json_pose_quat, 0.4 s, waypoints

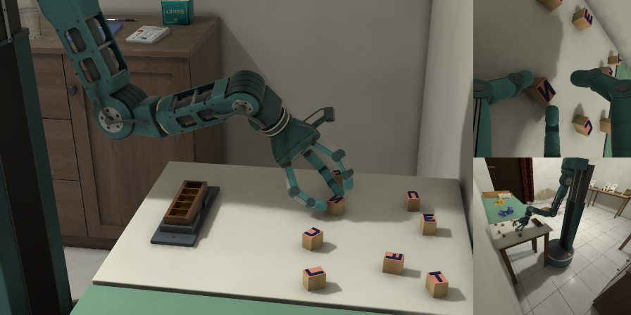R 620 -26 41, 71 -27 -65, 0 -93 38, 51, tips 0 -34 153, 29 17 152, -29 17 152. Base. Camera 791 -1124 642, -28 86 -43, 95 30 -3
{"arm": {"position": [0.620, -0.026, 0.041], "rotation": [0.178, 0.907, 0.074, 0.375], "gripper": 0.051, "thumb": [0.000, -0.034, 0.153], "index": [0.029, 0.017, 0.152], "middle": [-0.029, 0.017, 0.152]}, "base": [0.000, 0.000, 0.000]}

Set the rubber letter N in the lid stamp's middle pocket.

{"arm": {"position": [0.626, -0.028, 0.036], "rotation": [0.178, 0.906, 0.075, 0.376], "gripper": 0.024, "thumb": [0.000, -0.019, 0.153], "index": [0.017, 0.010, 0.152], "middle": [-0.017, 0.010, 0.152]}}
